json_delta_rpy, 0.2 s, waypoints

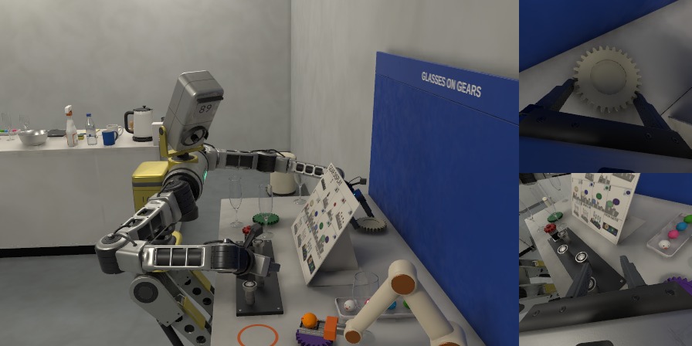R 308 -427 152, 46 73 -50, 85 -53 1, 52. L 705 128 21, 47 -43 -77, -68 -74 0, 107. Base. Camera 281 -1529 769, 1 95 -31, 100 -2 -2

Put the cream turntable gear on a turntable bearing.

{"right": {"position": {"x": -0.3, "y": 0.0, "z": 0.2}}, "left": {"position": {"x": -0.5, "y": -0.8, "z": 25.9}, "rotation": {"roll": -0.3, "pitch": -0.4, "yaw": -0.5}, "grip": 0.89}}
